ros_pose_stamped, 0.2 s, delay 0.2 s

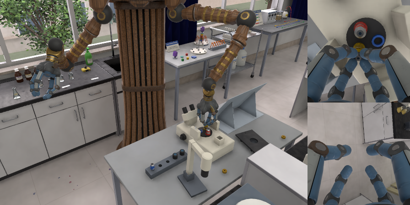R 622 -520 468, 67 -21 -71, -20 -98 10, 50, tips 0 -35 179, 35 0 179, 0 35 179, -35 0 179. L 482 408 148, -2 5 -100, 77 -63 -5, 14, tips 0 17 178, 18 0 178, 1 -17 178, -17 0 178. Base. Camera 1730 33 1073, -85 2 -52, 4 100 -2
right_pose: {position: {x: 0.6224, y: -0.5198, z: 0.4682}, orientation: {x: 0.921, y: -0.072, z: 0.373, w: 0.085}}
right_gripper: {position: 0.0503}
right_thumb: {thumb_x: 0.0000, thumb_y: -0.0349, thumb_z: 0.1789}
right_index: {index_x: 0.0350, index_y: 0.0000, index_z: 0.1785}
right_middle: {middle_x: 0.0000, middle_y: 0.0350, middle_z: 0.1785}
right_ring: {ring_x: -0.0348, ring_y: 0.0000, ring_z: 0.1786}
left_pose: {position: {x: 0.4817, y: 0.4077, z: 0.1475}, orientation: {x: -0.903, y: -0.429, z: 0.001, w: 0.026}}
left_gripper: {position: 0.0142}
left_thumb: {thumb_x: 0.0000, thumb_y: 0.0168, thumb_z: 0.1782}
left_index: {index_x: 0.0176, index_y: 0.0004, index_z: 0.1782}
left_middle: {middle_x: 0.0011, middle_y: -0.0170, middle_z: 0.1781}
left_ring: {ring_x: -0.0166, ring_y: -0.0004, ring_z: 0.1782}
base: {forward: 0.0000, left: 0.0000, turn_left: 0.000}

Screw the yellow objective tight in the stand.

right_pose: {position: {x: 0.6225, y: -0.5190, z: 0.4687}, orientation: {x: 0.921, y: -0.072, z: 0.373, w: 0.085}}
right_gripper: {position: 0.0500}
right_index: {index_x: 0.0352, index_y: 0.0000, index_z: 0.1785}
right_middle: {middle_x: 0.0000, middle_y: 0.0351, middle_z: 0.1785}
right_ring: {ring_x: -0.0344, ring_y: 0.0000, ring_z: 0.1794}
left_pose: {position: {x: 0.4810, y: 0.4094, z: 0.1473}, orientation: {x: -0.862, y: -0.507, z: -0.002, w: 0.026}}
left_gripper: {position: 0.0213}
left_thumb: {thumb_x: 0.0000, thumb_y: 0.0207, thumb_z: 0.1784}
left_index: {index_x: 0.0214, index_y: 0.0004, index_z: 0.1783}
left_middle: {middle_x: 0.0010, middle_y: -0.0198, middle_z: 0.1783}
left_ring: {ring_x: -0.0198, ring_y: -0.0003, ring_z: 0.1784}
base: {forward: 0.0001, left: 0.0000, turn_left: 0.000}
